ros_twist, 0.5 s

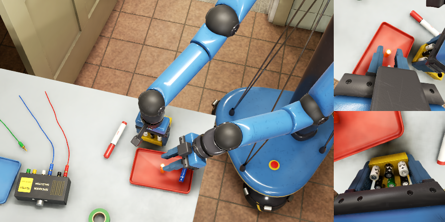R 625 77 869, 0 0 -100, 75 -66 0, 71. L 623 198 928, 71 -20 -68, -24 -97 4, 28. Camera 826 676 2246, -18 -43 -89, -93 36 1

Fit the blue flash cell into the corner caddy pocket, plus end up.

right_twist: {linear: {x: 0.000, y: 0.000, z: 0.000}, angular: {x: 0.00, y: 0.00, z: 0.00}}
right_gripper: {position: 0.058}
left_twist: {linear: {x: -0.022, y: 0.035, z: 0.007}, angular: {x: -0.40, y: 0.89, z: 0.64}}
left_gripper: {position: 0.023}
